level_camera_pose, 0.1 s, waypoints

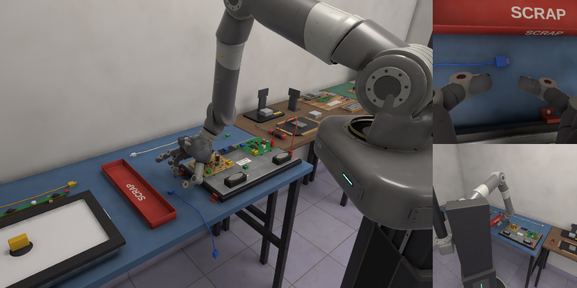R -116 603 873, -52 82 -24, -55 -11 83, 33, tips 0 -29 158, 30 116 164, 0 27 160, -30 120 161. Base. Camera 1447, 1 46 89, 100 -3 0
R471651468448582476445489583033t500500500i500500500m500500500r500500500 B500500500

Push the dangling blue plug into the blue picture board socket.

R471651469448582476445489583034i500508494m500501500r500504497 B500500501
